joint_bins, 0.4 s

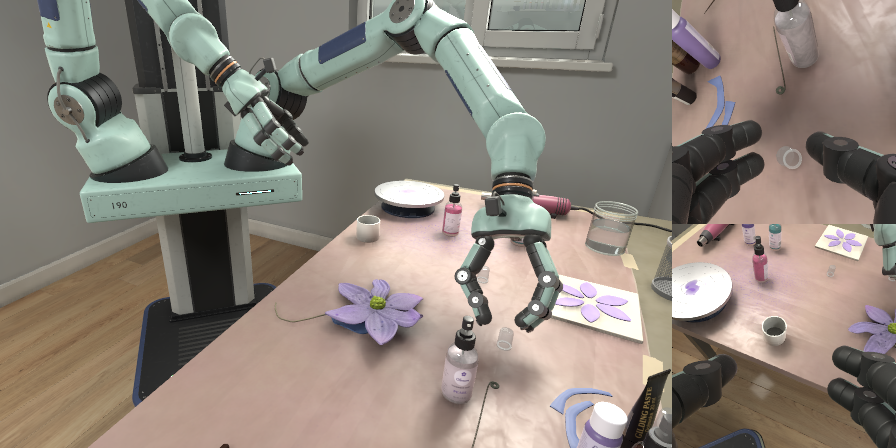R joints -64 22 -13 136 144 6 -72, 358 199 963, 30 63 -72, 91 -42 0, 79, tips 0 -52 176, 15 50 178, -15 50 178. L joints 32 48 14 75 4 34 -16, 799 407 805, 55 -33 -77, -75 -60 -28, 36, tips 0 30 176, 15 -28 178, -15 -29 178. Torso joints 413. Camera 1217 9 1180, -87 28 -41, 31 95 1

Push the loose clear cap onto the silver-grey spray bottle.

129 128 128 128 128 128 128 134 128 128 128 128 128 128 128 128 128 130 138 129 123 129 124 125 61 128 128 128 128 128 128 128 128 128 128
